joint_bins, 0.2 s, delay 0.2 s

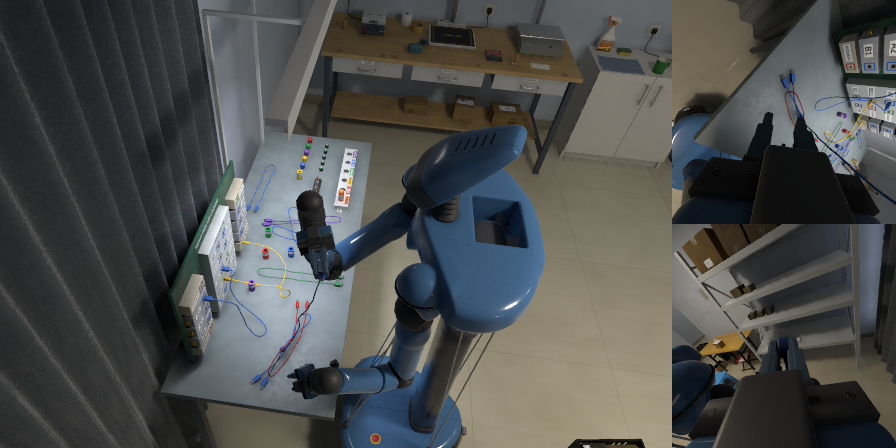R joints -38 63 110 69 -96 6, 343 249 703, -29 95 -15, 94 26 -21, 15. L joints 35 -7 137 36 -109 23, 407 295 189, 52 -32 -79, 47 -67 58, 31. Torso joints 690. Base. Camera 240 1045 1686, 6 -70 -71, -99 -14 5

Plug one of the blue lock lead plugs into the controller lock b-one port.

140 132 121 148 130 112 0 137 126 108 145 125 166 85 128 128 128 128
